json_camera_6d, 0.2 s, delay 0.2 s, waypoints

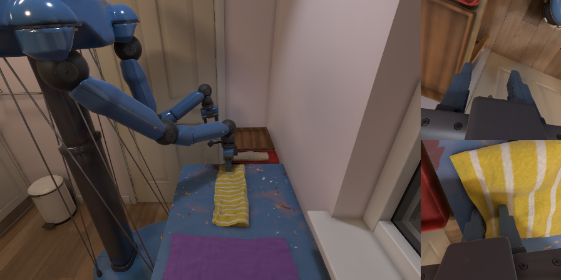R 91 140 1121, 4 89 45, -6 45 -89, 23. L 12 -76 1295, 18 85 49, -98 22 -1, 51. Base. Camera 1504, -5 -87 -48
{"right": {"position": [0.091, 0.140, 1.121], "rotation": [0.997, -0.012, -0.071, -0.058, 0.454, -0.889], "gripper": 0.023}, "left": {"position": [0.012, -0.076, 1.295], "rotation": [0.118, 0.477, -0.871, -0.976, 0.218, -0.012], "gripper": 0.051}, "base": [0.000, 0.000, 0.000]}

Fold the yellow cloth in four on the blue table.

{"right": {"position": [0.092, 0.144, 1.120], "rotation": [0.997, -0.015, -0.072, -0.058, 0.445, -0.894], "gripper": 0.019}, "left": {"position": [0.012, -0.076, 1.295], "rotation": [0.122, 0.478, -0.870, -0.974, 0.226, -0.013], "gripper": 0.051}, "base": [0.000, 0.000, 0.000]}
